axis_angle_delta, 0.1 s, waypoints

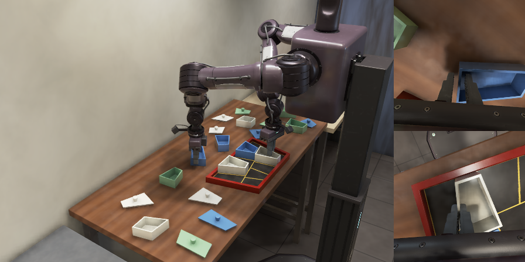R 244 -98 895, -1 0 -100, 24 97 0, 3. L 491 114 882, 0 0 -100, 46 -89 0, 18. Base. Camera -284 1243 1739, 50 -73 -46, -83 -56 -1

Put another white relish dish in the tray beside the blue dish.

right position: 0.0 0.0 0.1; rotation: 0.77 -0.63 -0.10 0.2; gripper: 2.0
left position: 0.0 0.0 0.1; gripper: 0.3
base: 0.0 0.0 0.0
